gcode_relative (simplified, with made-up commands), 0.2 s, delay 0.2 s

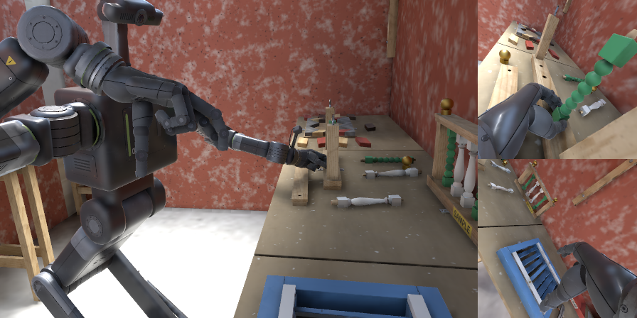R 450 -326 1137, 34 -7 -94, 73 65 22, 96, tips 15 -12 123, 23 106 124, 6 106 125, -10 40 66, -22 39 60. L 440 566 857, 86 22 -46, 26 -97 1, 23, tips 15 -26 125, 24 -64 126, 7 -64 126, -10 -43 56, -22 -42 51. Base. Camera 757 -722 1267, -46 84 -27, 88 46 -6

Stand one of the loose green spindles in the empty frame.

T2 G91 G1 X-6.4 Y-2.0 Z1.1 A0.0 B0.0 C0.0 S30.7
T2 M100 (thumb) 0.1 4.1 0.4
T2 M100 (index) 0.0 -3.9 0.3
T2 M100 (middle) 0.0 -3.9 0.3
